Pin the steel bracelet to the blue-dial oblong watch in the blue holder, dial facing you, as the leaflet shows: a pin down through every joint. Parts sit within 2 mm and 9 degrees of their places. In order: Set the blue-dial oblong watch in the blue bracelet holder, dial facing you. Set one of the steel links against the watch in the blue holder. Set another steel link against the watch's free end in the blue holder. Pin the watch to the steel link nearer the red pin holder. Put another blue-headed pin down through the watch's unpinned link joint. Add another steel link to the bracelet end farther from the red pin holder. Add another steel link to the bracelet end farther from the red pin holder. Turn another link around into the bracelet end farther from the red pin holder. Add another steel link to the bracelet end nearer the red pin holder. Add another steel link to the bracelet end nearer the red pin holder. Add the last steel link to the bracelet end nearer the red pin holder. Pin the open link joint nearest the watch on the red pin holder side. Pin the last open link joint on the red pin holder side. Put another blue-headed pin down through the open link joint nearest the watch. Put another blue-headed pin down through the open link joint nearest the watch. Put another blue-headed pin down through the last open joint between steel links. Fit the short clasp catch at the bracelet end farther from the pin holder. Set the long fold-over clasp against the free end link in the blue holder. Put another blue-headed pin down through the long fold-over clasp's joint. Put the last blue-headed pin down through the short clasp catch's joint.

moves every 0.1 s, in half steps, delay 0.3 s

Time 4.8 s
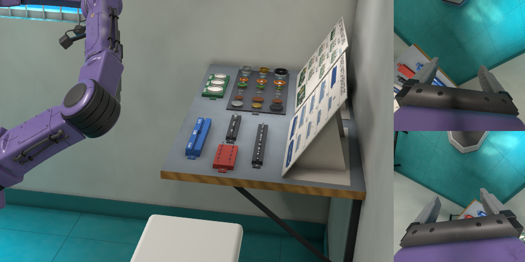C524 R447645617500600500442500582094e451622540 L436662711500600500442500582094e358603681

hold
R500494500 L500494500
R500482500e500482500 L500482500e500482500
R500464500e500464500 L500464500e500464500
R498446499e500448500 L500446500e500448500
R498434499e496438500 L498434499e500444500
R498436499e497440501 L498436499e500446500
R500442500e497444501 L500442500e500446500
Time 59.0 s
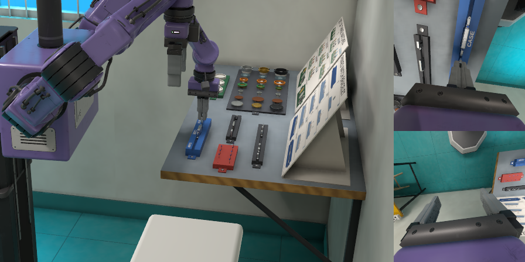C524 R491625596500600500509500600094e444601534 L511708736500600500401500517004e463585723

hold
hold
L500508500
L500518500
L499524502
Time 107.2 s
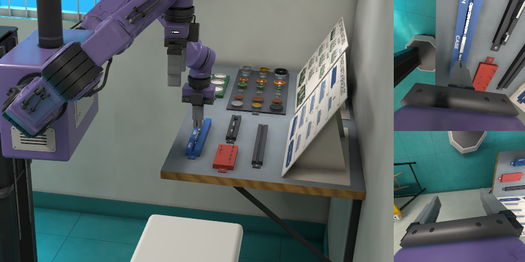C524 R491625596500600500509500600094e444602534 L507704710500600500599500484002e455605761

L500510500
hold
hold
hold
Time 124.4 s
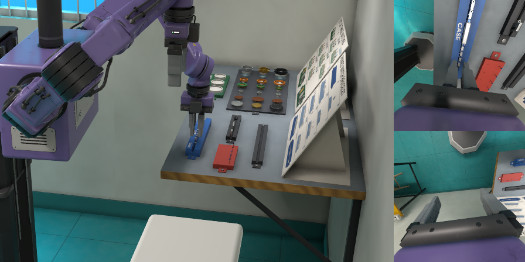C524 R491625596500600500509500600094e444602534 L506707704500600500599500487014e460605756

L545498497500372500500e525464437
L546498498500372500500e524468434
L546498498500372500500e524472432
L546498498500372500500e525476430
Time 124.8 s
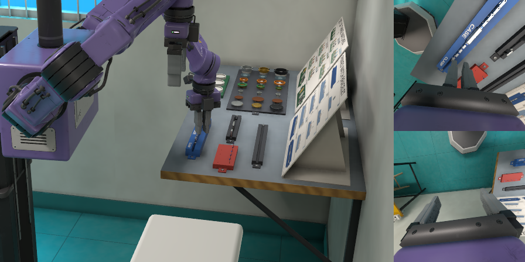C524 R491625596500600500509500600094e444601534 L511705704500600500590500544014e463599750

L546498498500370500500e523478430
L546500498500370500500e523484430
L546502498500372500500e523490430
L546502498501372498500e523494431
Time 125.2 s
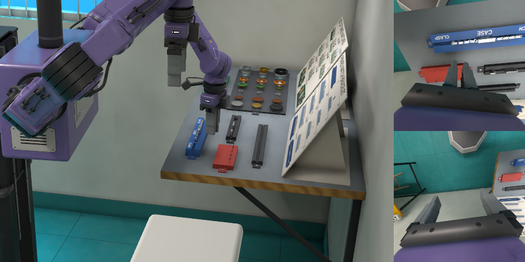C524 R491625596500600500509500600094e444602534 L519705704500600500535500594014e467594738

L546500498501372498500
L544502499501372498500
L540502497500374500500
L531512498500388500500
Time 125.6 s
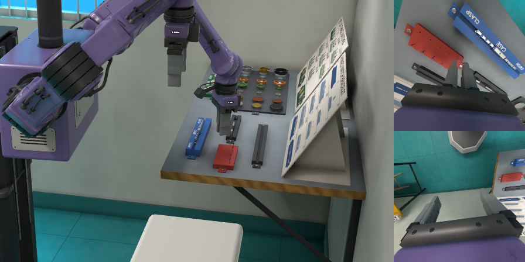C524 R491625596500600500509500600094e444602534 L527705703499600500460500592014e471592726

L520520498500408500500
L511528500501444498500
L504526500
L500520500500492500500
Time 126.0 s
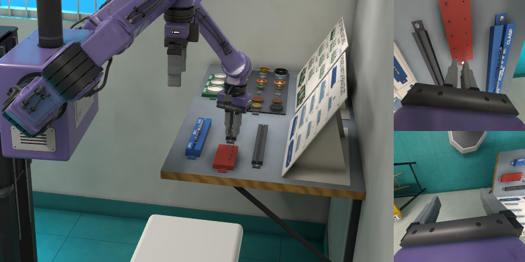C524 R491625596500600500509500600094e444601534 L534706703499600500409499541014e475593714

hold
hold
hold
hold
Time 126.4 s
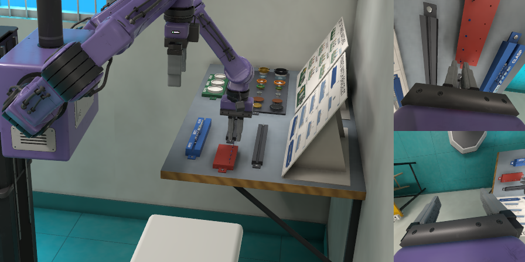C524 R491625596500600500509500600094e444601534 L535710703500600500401500516014e477595710

L499506502
L499512502
L499516502
L499512502
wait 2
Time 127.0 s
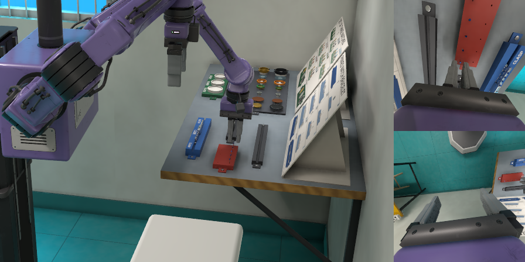C524 R491625596500600500509500600094e444601534 L535712703499600500401499516014e478596710

L500500500
L500500500501500498486
hold
hold
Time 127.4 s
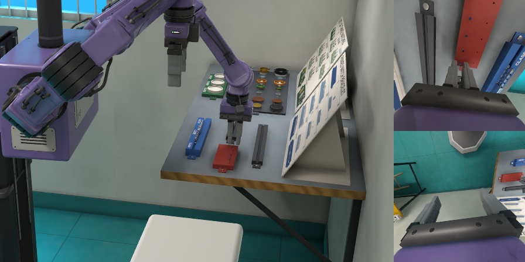C524 R491625596500600500509500600094e444601534 L535713703499600500401499516014e479597710

hold
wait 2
L500480500e493492512
L499460502e481480514
L488440512e467464521
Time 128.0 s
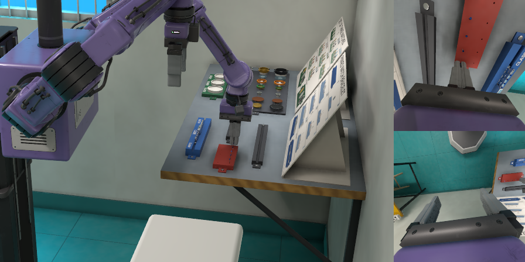C524 R491625596500600500509500600094e444601534 L535713703500600500401500516002e478596710

L475436528e456456523
L453450554e450456535
L438472574499500502500e451462544
L425490590
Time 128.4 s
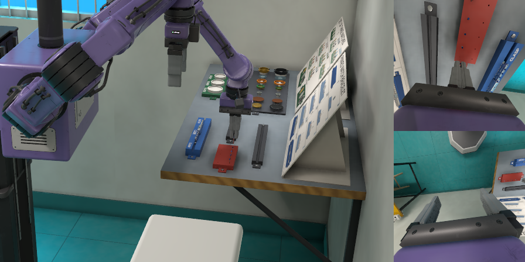C524 R491625596500600500509500600094e444602534 L534706704500600500401500516002e476593712

L421500595
L422504593
L425504584
L442504565
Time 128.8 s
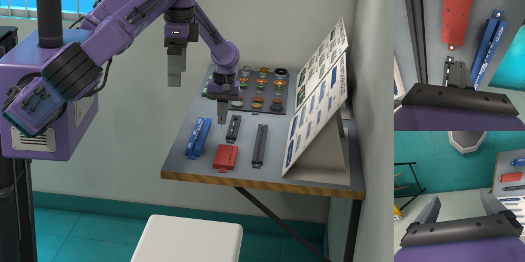C524 R491625596500600500509500600094e444602534 L524701716500600500401500516002e467586719

L459506546
L478508526
L493508512
L499506502
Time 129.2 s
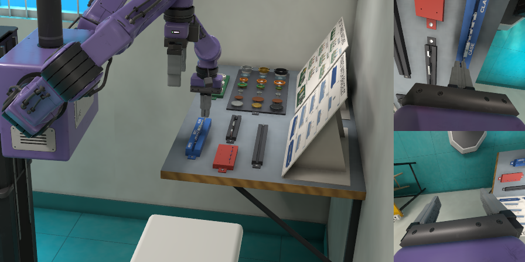C524 R491625596500600500509500600094e444602534 L512702730500600500401500516002e459583727

hold
hold
L500500500
hold
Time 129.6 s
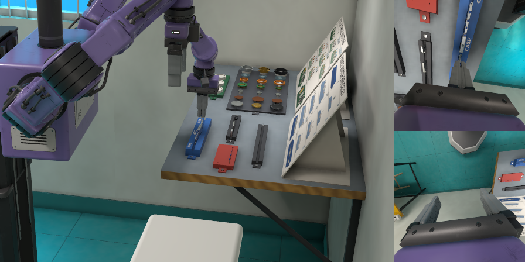C524 R491625596500600500509500600094e444602534 L510703732500600500401500516002e458583728

hold
L500506500
L500510500
L500514500
L500514500
L500510500
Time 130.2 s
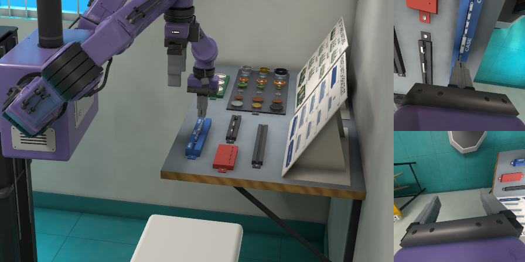C524 R491625596500600500509500600094e444602534 L510704732500600500401500516002e459583728

hold
hold
hold
L500508500
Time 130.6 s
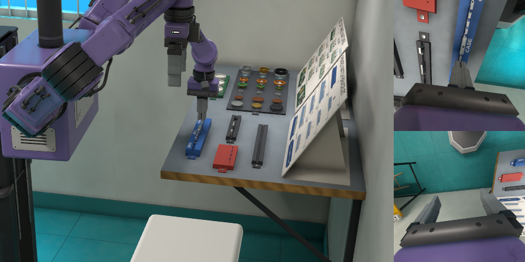C524 R491625596500600500509500600094e444602534 L510706732500600500401500516002e460584728

L500514500
L500514500
hold
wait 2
L500504500
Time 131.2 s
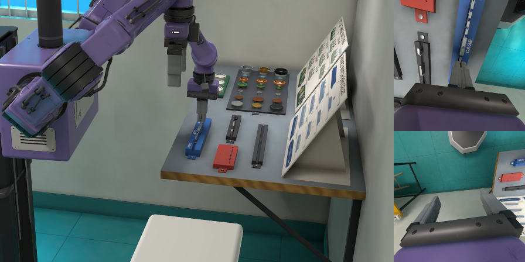C524 R491625596500600500509500600094e444602534 L510708732500600500401500516002e462585728

L500510500
L500510500
L500508500500500500512
hold
hold
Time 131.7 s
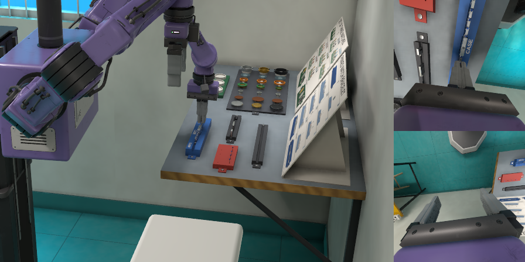C524 R491625596500600500509500600094e444602534 L510709732500600500401500516002e462585728

hold
hold
hold
L498490499
L501480498
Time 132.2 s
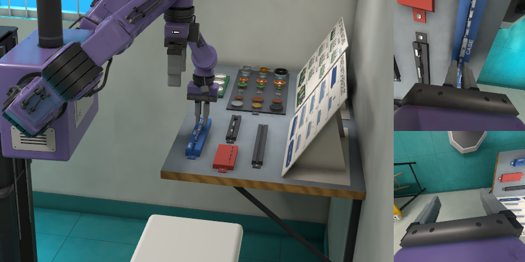C524 R491625596500600500509500600094e444602534 L510710732500600500401500516014e463586728

L507474488
L516476472e495492491
L533484449e509500478
L546490428
L556496415
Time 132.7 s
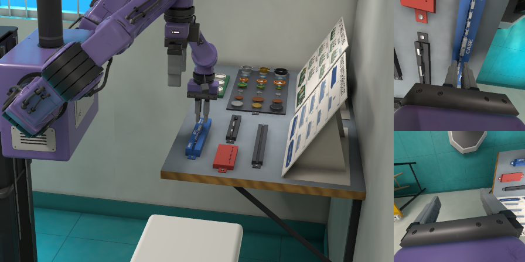C524 R491625596500600500509500600094e444602534 L511707732500600500401500516014e461584728

L561496407
L562498405
L562500405
L558504409
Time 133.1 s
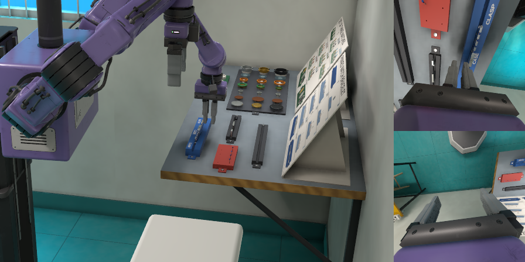C524 R491625596500600500509500600094e444602534 L517705721500600500401500516014e464585722

L552506418
L540514437
L528522455
L515528476
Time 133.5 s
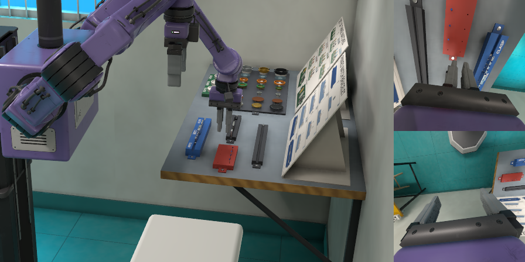C524 R491625596500600500509500600094e444602534 L528705705499600500401499516014e471589712

L507528490
L503520499
hold
hold
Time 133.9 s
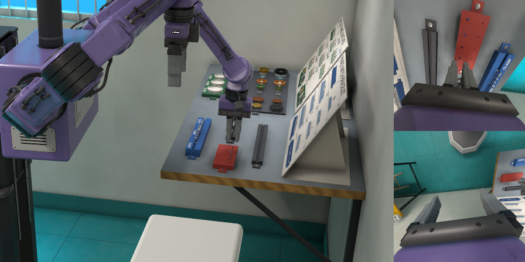C524 R491625596500600500509500600094e444602534 L534708696499600500401499516014e476594706

hold
hold
L500506500
L498514499
L498516499
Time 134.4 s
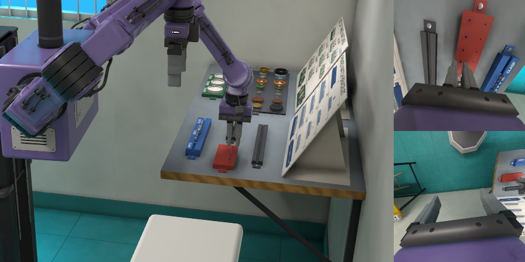C524 R491625596500600500509500600094e444602534 L534711696500600500401500516014e477595706

hold
L500506500
hold
L500500500500500500486
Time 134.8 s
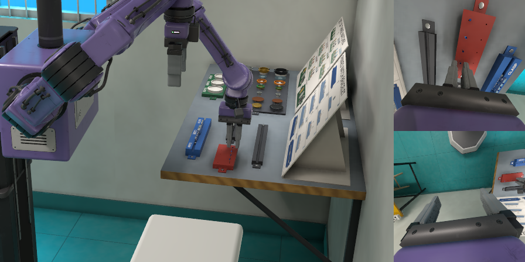C524 R491625596500600500509500600094e444602534 L534713696500600500401500516014e478596706

hold
hold
hold
hold
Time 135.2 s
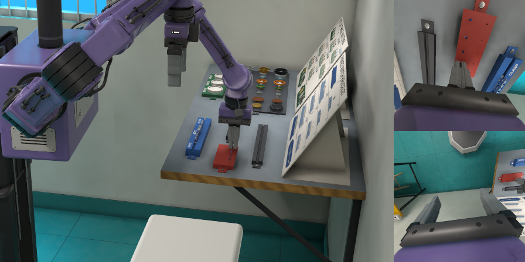C524 R491625596500600500509500600094e444602534 L534713696500600500401500516002e478596706

hold
L500482500
L498462504e481478514
L492442514
L480436531
L466450555
L455470576
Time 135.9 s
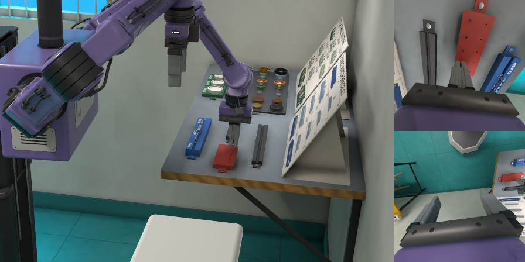C524 R491625596500600500509500600094e444602534 L534711696500600500401500516002e477595706

L446488592
L443496600
L438500604
L439502602
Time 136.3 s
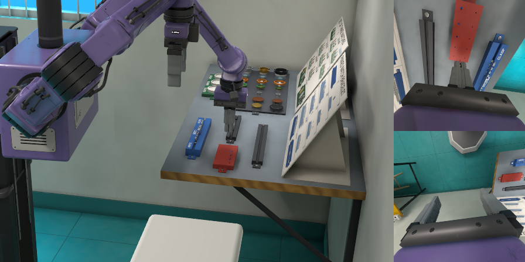C524 R491625596500600500509500600094e444602534 L529702703500600500401500516002e470588712

L442504597e462488560
L448506587
L460506568
L473506547
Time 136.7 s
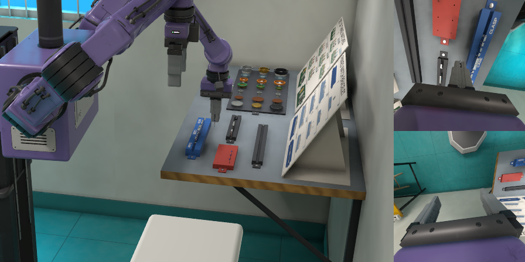C524 R491625596500600500509500600094e444602534 L519701721500600500401500516002e463584722

L485506524
L493508510
hold
hold
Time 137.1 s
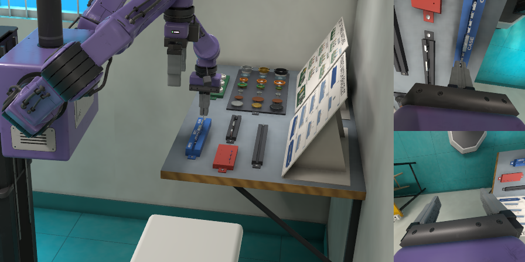C524 R491625596500600500509500600094e444602534 L512702734500600500401500516002e458583730

hold
hold
hold
L500504500
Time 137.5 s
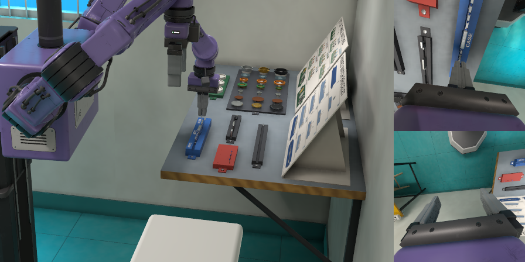C524 R491625596500600500509500600094e444602534 L511703735500600500401500516002e458583730

L502510501
L502514501
L500514500
L500510500
hold
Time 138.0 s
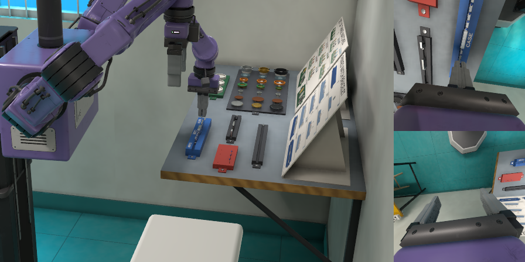C524 R491625596500600500509500600094e444601534 L511704735500600500401500516002e459584730

hold
hold
L500508500
L500514500
hold
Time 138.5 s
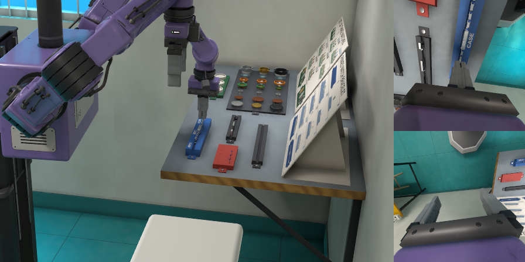C524 R491625596500600500509500600094e444601534 L511706735500600500401500516002e460585730

L500508500
hold
L498500499
hold
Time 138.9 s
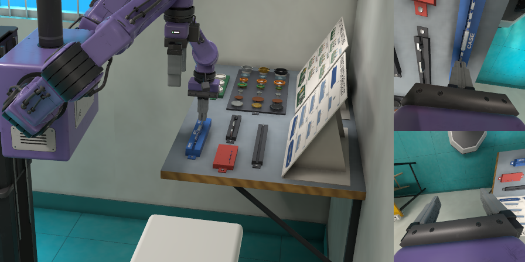C524 R491625596500600500509500600094e444601534 L511708735500600500401500516002e461585730

hold
hold
L499506502
L499510502
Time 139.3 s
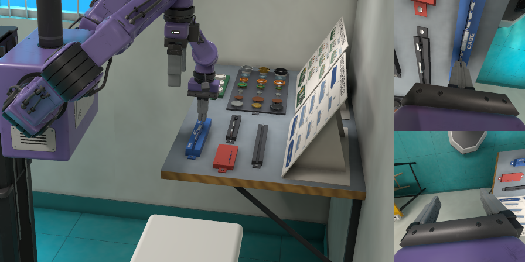C524 R491625596500600500509500600094e444601534 L511708735500600500401500516002e461585730

L499512502
L500508500500500500512
hold
hold
hold
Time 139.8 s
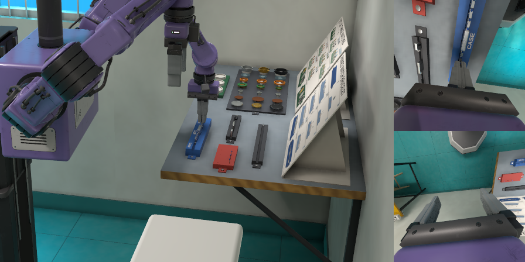C524 R491625596500600500509500600094e444601534 L511709735500600500401500516002e462586731

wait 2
L500490500
L501480498
L507474483
L516476463
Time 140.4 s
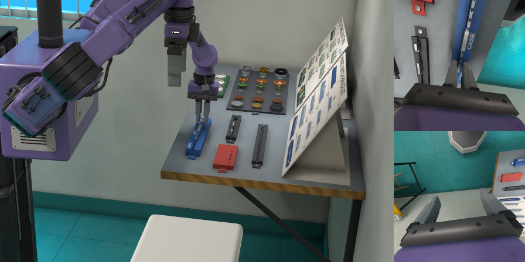C524 R491625596500600500509500600094e444601534 L511710735500600500401500516014e462586731

L530482434
L542490411
L552494392e532508444
L556496383
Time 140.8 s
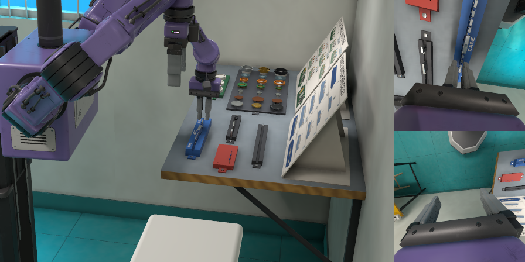C524 R491625596500600500509500600094e444601534 L512706732500600500401500516014e461585729

L558498379
L556502378
L554504384
L549506395
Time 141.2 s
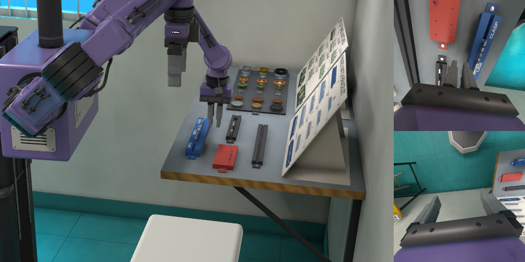C524 R491625596500600500509500600094e444601534 L521705714499600501401499516014e466586719

L539514419
L526522444
L512528471
L507528490
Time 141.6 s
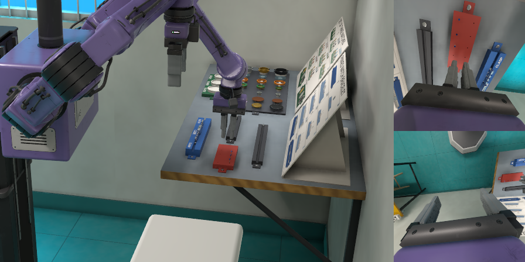C524 R491625596500600500509500600094e444601534 L530705694499600501401499516014e472590707

L501520498
hold
L500502500
hold
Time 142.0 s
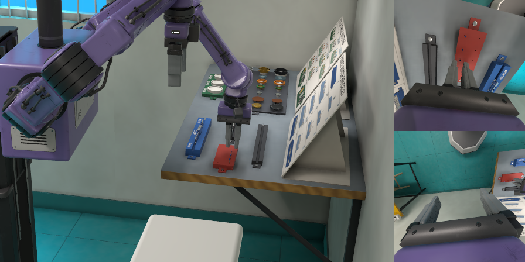C524 R491625596500600500509500600094e444601534 L533710689499600500401499516014e476594702

hold
L500508500
L501514498
L501516498
L501510498
L500506500
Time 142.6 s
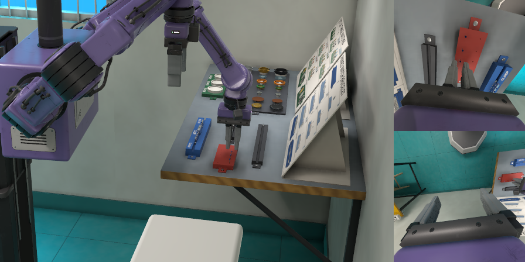C524 R491625596500600500509500600094e444602534 L533711689500600500401500516014e477595702

hold
hold
L500500500500500500486
hold
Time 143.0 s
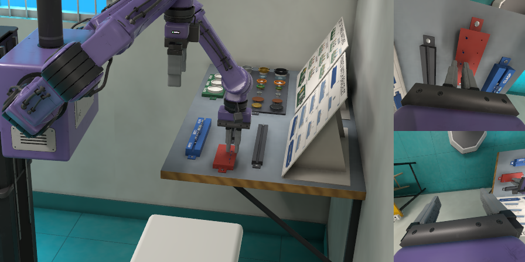C524 R491625596500600500509500600094e444602534 L533713689500600500401500516014e478596702

hold
hold
hold
hold
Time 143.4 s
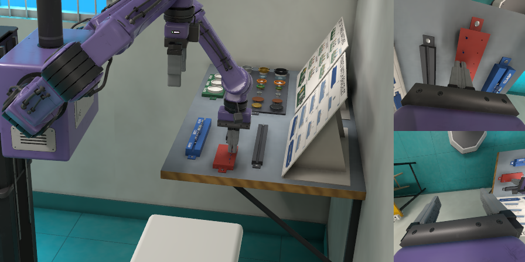C524 R491625596500600500509500600094e444602534 L533713689500600500401500516002e478596702

L500480500
L498460504e481478514
L494440515e470464524
L485436531
L474450556
L465472578500500500500
L459490596
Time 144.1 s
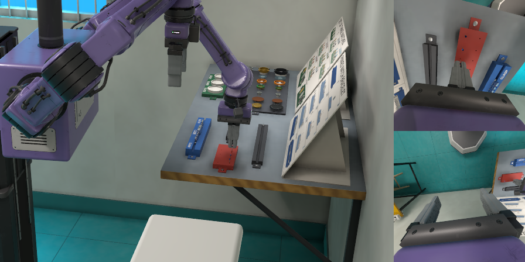C524 R491625596500600500509500600094e444602534 L533708689500600500401500516002e475593703

L456496603
L456498605
L455498607
L453502606
